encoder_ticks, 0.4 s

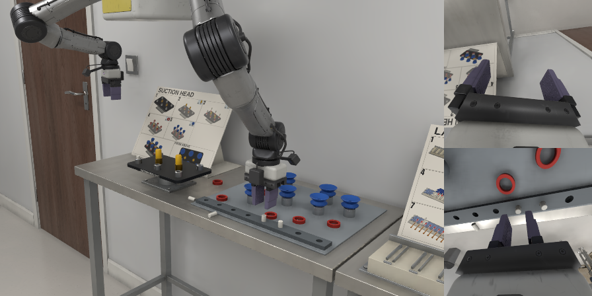R joints -33 53 -23 106 30 -54 16, 149 -403 65, 0 0 -100, 30 -95 0, 28. L joints -66 18 39 130 44 -76 -16, 24 474 231, 0 0 -100, 0 100 0, 94. Torso joints 674. Base. Camera -477 -1253 489, 49 83 -26, 86 -50 1
1671,2648,1789,3252,2394,1439,2229,28,1298,2255,2493,3524,2548,1179,1871,94,674,0,0,2048

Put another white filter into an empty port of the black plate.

1709,2608,1762,3174,2389,1469,2196,0,1298,2255,2493,3524,2548,1179,1871,94,674,0,0,2048
